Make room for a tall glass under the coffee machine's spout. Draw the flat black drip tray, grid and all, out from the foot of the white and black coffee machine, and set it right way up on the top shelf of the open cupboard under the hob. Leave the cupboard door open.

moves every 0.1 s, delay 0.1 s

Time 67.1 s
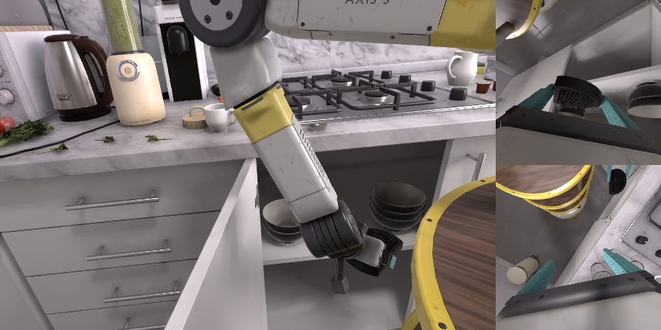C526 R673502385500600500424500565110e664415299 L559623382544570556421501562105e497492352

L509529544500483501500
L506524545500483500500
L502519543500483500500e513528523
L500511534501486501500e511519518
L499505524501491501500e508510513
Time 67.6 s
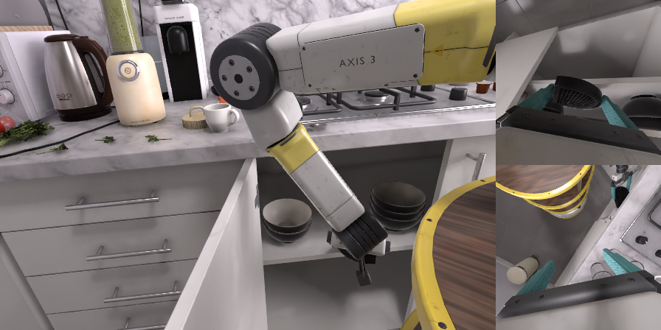C526 R673502385500600500424500565110e664415299 L564638405525571566406501535105e502513364

L499502512500496500500
hold
hold
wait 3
L499499500
hold
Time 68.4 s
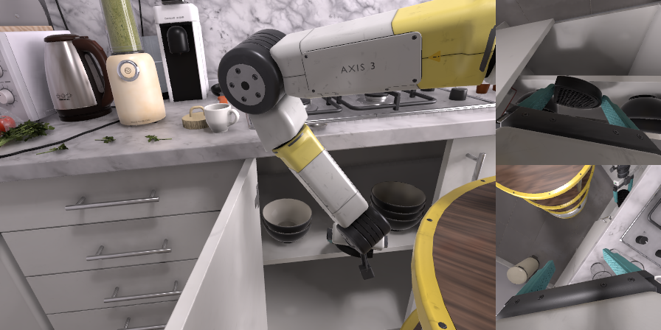C526 R673502385500600500424500565110e664415299 L563639410521571567405500530105e504515368

L500498500
hold
hold
hold
L501501504501498500500e499506498
L501504514502495501500e498515494
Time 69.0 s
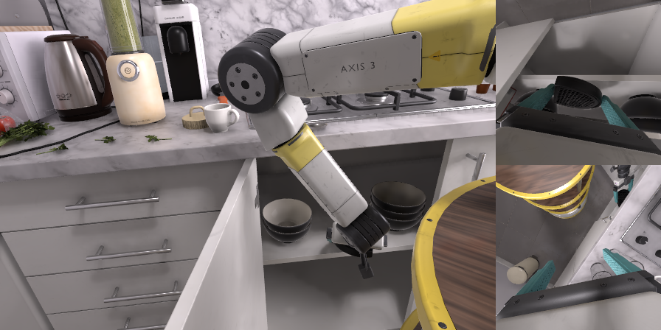C526 R673502385500600500424500565110e664415299 L563639411521571567405500530105e504515368

L501507526502492501500e497525489
L501509534501488501500e497532484
L498508536500486500500e498535482
L496505530500487499500e499531483
L497502520500491499500e500523486
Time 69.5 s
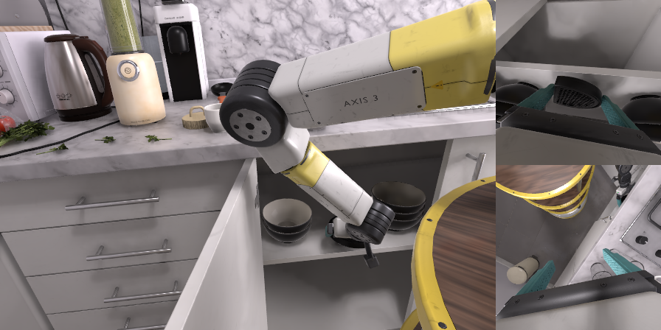C526 R673502385500600500424500565110e664415299 L563643425508570571401499512105e503529361

L498500510500495499500e500512492
Le500504497
hold
hold
L500503499
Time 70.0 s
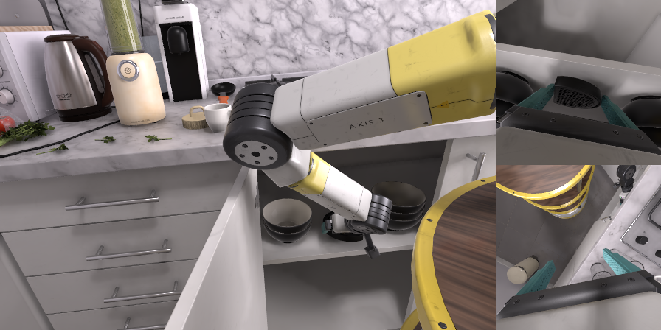C526 R673502385500600500424500565110e664415299 L562644431502571571400500503105e503535358

L500506499
L501507499
L501506499
L500504499
hold
